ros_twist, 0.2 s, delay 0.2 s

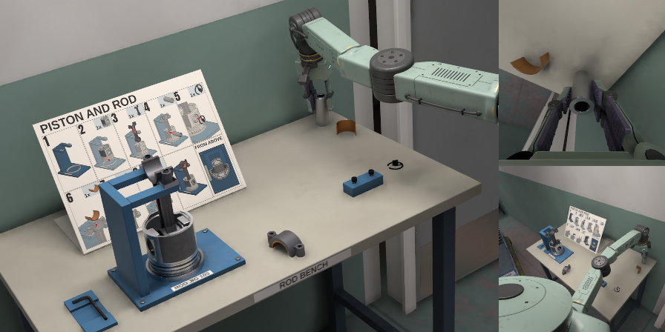R 903 -274 822, 2 -21 -98, 99 10 0, 35. Base. Camera -101 1444 1711, 52 -71 -47, -83 -54 -11

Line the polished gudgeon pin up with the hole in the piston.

twist: {linear: {x: -0.037, y: 0.155, z: 0.127}, angular: {x: 0.00, y: 0.00, z: 0.00}}
gripper: {position: 0.022}
cmd_vel: {linear: {x: 0.000, y: 0.000}, angular: {z: 0.00}}
